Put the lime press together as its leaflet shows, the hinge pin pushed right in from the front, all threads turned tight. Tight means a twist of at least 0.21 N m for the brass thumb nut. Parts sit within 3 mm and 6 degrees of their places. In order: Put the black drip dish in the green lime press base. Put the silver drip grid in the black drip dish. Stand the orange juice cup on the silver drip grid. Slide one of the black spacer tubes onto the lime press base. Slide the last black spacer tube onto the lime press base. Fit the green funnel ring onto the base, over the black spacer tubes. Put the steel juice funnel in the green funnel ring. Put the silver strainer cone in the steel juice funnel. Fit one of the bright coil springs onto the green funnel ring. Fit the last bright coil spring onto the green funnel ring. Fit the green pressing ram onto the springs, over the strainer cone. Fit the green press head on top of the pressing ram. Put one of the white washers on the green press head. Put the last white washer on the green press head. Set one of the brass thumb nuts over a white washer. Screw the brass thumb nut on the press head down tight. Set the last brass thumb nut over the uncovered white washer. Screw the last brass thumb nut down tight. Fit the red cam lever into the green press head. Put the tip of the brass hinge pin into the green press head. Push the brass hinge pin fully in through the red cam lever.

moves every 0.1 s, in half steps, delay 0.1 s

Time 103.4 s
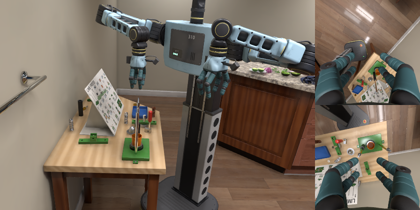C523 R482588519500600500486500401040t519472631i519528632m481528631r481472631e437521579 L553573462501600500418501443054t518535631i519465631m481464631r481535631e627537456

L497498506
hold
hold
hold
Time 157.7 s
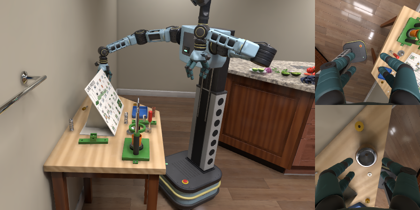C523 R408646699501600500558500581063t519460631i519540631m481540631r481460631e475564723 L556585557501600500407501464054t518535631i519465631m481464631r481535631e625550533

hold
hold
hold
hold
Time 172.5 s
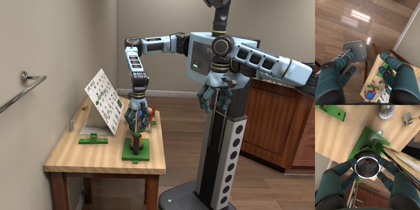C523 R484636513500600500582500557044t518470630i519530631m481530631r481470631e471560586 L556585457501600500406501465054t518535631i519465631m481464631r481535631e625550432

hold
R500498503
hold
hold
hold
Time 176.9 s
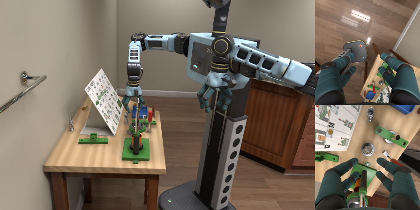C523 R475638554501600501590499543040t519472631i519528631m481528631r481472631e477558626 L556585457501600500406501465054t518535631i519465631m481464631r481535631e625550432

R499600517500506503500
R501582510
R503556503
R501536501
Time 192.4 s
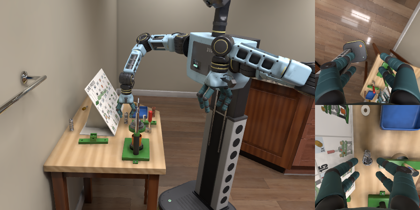C523 R463657580500600500600500507040t518472631i519528631m481528631r481472631e486560640 L556585457501600500406501465054t518535631i519465631m481464631r481535631e625550432

Rt500505500i500496500m500496500r500505500
hold
Rt500505500i500496500m500496500r500505500
Rt500505500i500496500m500496500r500505500
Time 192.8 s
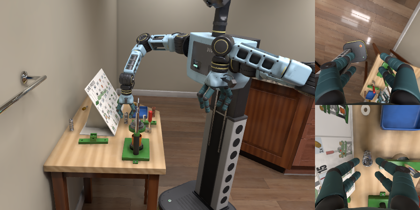C523 R463658580500600500600500507033t518476631i519525631m481525631r481476631e486560640 L556585457501600500406501465054t518535631i519465631m481464631r481535631e625550432

Rt500505500i500496500m500496500r500505500
Rt500505500i500496500m500496500r500505500
Rt500505500i500496500m500496500r500505500
Rt500505500i500496500m500496500r500505500
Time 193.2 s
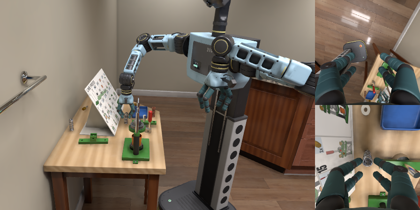C523 R463658580500600500600500507023t518482631i519521631m481520631r481481631e486560640 L556585457501600500406501465054t518535631i519465631m481464631r481535631e625550432

Rt500505500i500496500m500496500r500505500
Rt501500500i500501500m500496500r500505500
Rm500496500r500505500
Rt500499499m500496500r500505500
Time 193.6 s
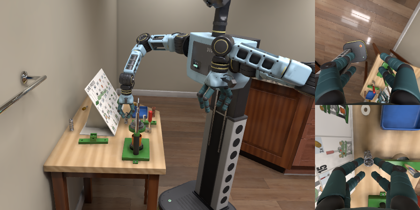C523 R463658580500600500600500507021t519484632i519520631m481516631r481487631e486560640 L556585457501600500406501465054t518535631i519465631m481464631r481535631e625550432

Rm500496501r500505500
Rm500496501r500505500
Rm500496500r500505500
Rm500494500
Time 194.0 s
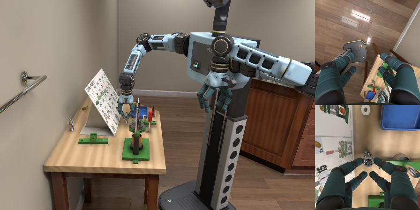C523 R463658580500600500600500507022t518483631i519521631m481511631r481493631e486560640 L556585457501600500406501465054t518535631i519465631m481464631r481535631e625550432

Rm500494500
Rm500495500
Rt500503499i500495498m500495497r500506497
Rt500507498i500489497m500491495r500511495
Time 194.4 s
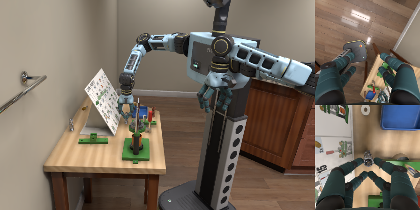C523 R463658580500600500600500507021t518483631i519521631m481507632r481494632e486560640 L556585457501600500406501465054t518535631i519465631m481464631r481535631e625550432

Rt500508498i500488497m500489494r500513494
hold
Rr500512494
hold
Ri500489496
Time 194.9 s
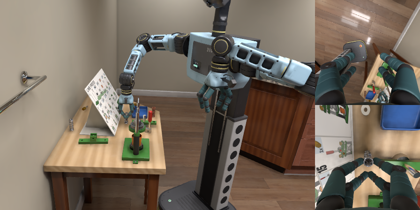C523 R463658580500600500600500507017t518485631i519518631m481507631r481496631e486560640 L556585457501600500406501465054t518535631i519465631m481464631r481535631e625550432

hold
hold
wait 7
R501482501
R501462499
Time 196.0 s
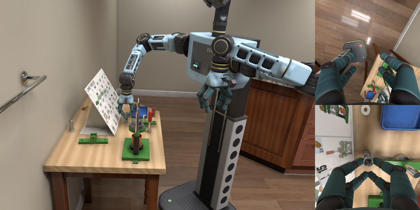C523 R463658580500600500600500507017t518485631i519518631m481507631r481496631e486560640 L556585457501600500406501465054t518535631i519465631m481464631r481535631e625550432

R503428494500492500500
R509400486500480500500
R515382472500466500500
R523374454500456500500
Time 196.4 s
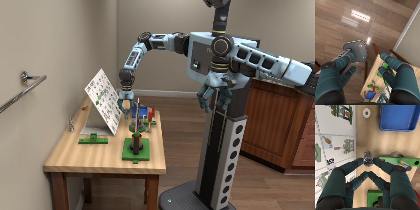C523 R463649579500600500599500510017t518485631i519518631m481507631r481496631e488558643 L556585457501600500406501465054t518535631i519465631m481464631r481535631e625550432

R529374437500450500500
R534378428501448499500
R537382419501448499500
R540384417501448499500e455472446
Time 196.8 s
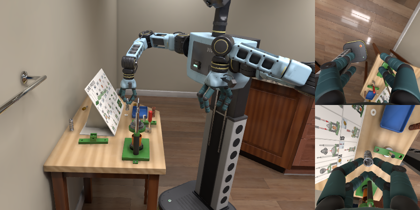C523 R467630571499600500594501534017t518485631i519518631m481507631r481496631e487555642 L556585457501600500406501465054t518535631i519465631m481464631r481535631e625550432

R542386413500448500500e453466434 Le500498500
R543388411500448500500
R545390410500448500500
R545388410501446499500
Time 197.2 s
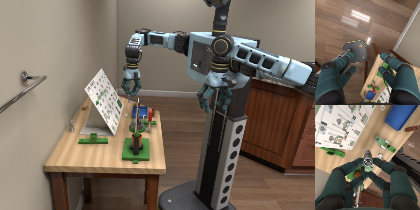C523 R473612558499600500581501558017t518485631i519518631m481507631r481496631e481551634 L556585457501600500406501465054t518535631i519465631m481464631r481535631e625550432

R545388410500448497500
R545390410500448497500
R545398413499450499500e477450401
R542410415500454500500e484450403
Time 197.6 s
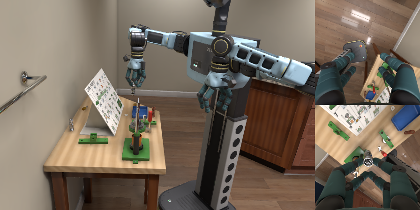C523 R479595544500600501562500578017t518485631i519518631m481507631r481496631e474544620 L556585457501600500406501465054t518535631i519465631m481464631r481535631e625550432

R538430424500460500500
R534454433499466499500
R528486447499472499500
R520516463497476500500
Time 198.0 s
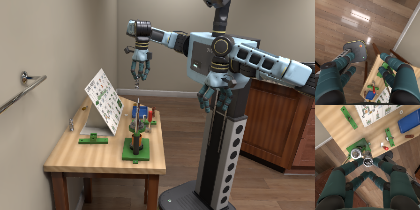C523 R485583531500600501542499591017t518485631i519518631m481507631r481496631e472537605 L556585457501600500406501465054t518535631i519465631m481464631r481535631e625550432

R512540478499482501500
R507550490
R504542499
R503524500499498499500
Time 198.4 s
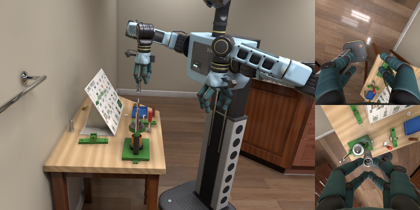C523 R487587526500600501532500595017t518485631i519518631m481507631r481496631e471539600 L556585457501600500406501465054t518535631i519465631m481464631r481535631e625550432

R501510501
hold
hold
hold
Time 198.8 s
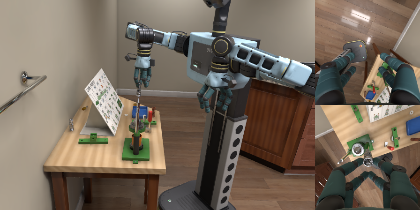C523 R488590525500600500531500595017t518485631i519518631m481507631r481496631e471540600 L556585457501600500406501465054t518535631i519465631m481464631r481535631e625550432

hold
hold
R501498504
hold
hold
hold
hold
R500500503
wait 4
R501500501501500501500
R501500501501500504500
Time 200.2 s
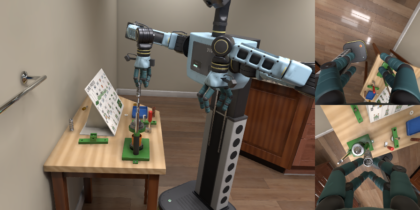C523 R487590526500600500531500595017t518485631i519518631m481507631r481496631e471540600 L556585457501600500406501465054t518535631i519465631m481464631r481535631e625550432

R501504501
R501506501
R500510503501500501500
R500512503
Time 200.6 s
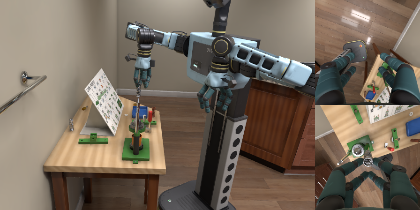C523 R487591525498600501531500595017t518485631i519518631m481507631r481496631e471540600 L556585457501600500406501465054t518535631i519465631m481464631r481535631e625550432

R500514503
R503514503
R503512503
R503512503
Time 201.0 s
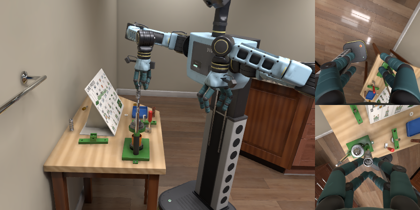C523 R487593526498600502531499595017t518485631i519518631m481507631r481496631e471541599 L556585457501600500406501465054t518535631i519465631m481464631r481535631e625550432

R500512503
R500512503
R500512503
R501512501
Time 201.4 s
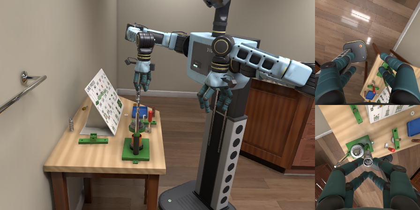C523 R487595526498600501531499595017t518485631i519518631m481507631r481496631e471542599 L556585457501600500406501465054t518535631i519465631m481464631r481535631e625550432

R501514501
R501514501
R503514503
R501512504
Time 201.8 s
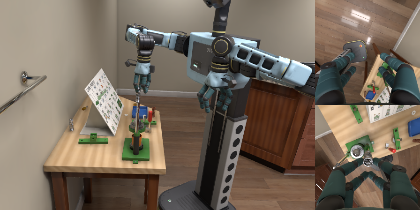C523 R487597525498600501531499595017t518485631i519518631m481507631r481496631e471543599 L556585457501600500406501465054t518535631i519465631m481464631r481535631e625550432

R501512504
R500512503
R501498501
R501496501t500507497i500490497
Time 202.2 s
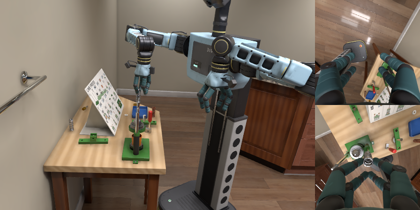C523 R487599526498600502531499595017t518485631i519518630m481507631r481496631e471544599 L556585457501600500406501465054t518535631i519465631m481464631r481535631e625550432

hold
hold
hold
hold
